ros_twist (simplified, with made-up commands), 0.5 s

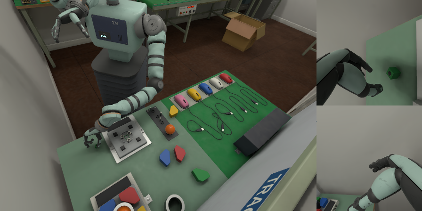R 380 2 460, 68 51 -53, 60 -80 0, 81, tips 13 -10 103, 18 89 104, 3 90 105. L 600 81 50, 51 11 -86, -22 98 0, 20, tips 13 -17 104, 13 -62 105, 5 -37 62. Base. Camera 829 383 742, -63 -5 -78, -20 98 9

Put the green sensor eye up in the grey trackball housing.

right_twist: {linear: {x: 0.000, y: 0.001, z: 0.000}, angular: {x: 0.00, y: 0.00, z: 0.00}}
right_gripper: {position: 0.081}
right_thumb: {thumb_x: 0.000, thumb_y: 0.000, thumb_z: 0.000}
right_index: {index_x: 0.000, index_y: 0.000, index_z: 0.000}
right_middle: {middle_x: 0.000, middle_y: 0.000, middle_z: 0.000}
left_twist: {linear: {x: -0.030, y: 0.008, z: -0.057}, angular: {x: 0.00, y: 0.00, z: 0.00}}
left_gripper: {position: 0.009}
left_thumb: {thumb_x: 0.000, thumb_y: -0.011, thumb_z: 0.000}
left_index: {index_x: 0.000, index_y: 0.013, index_z: 0.000}
left_middle: {middle_x: 0.000, middle_y: 0.000, middle_z: 0.000}
cmd_vel: {linear: {x: 0.000, y: 0.000}, angular: {z: 0.000}}
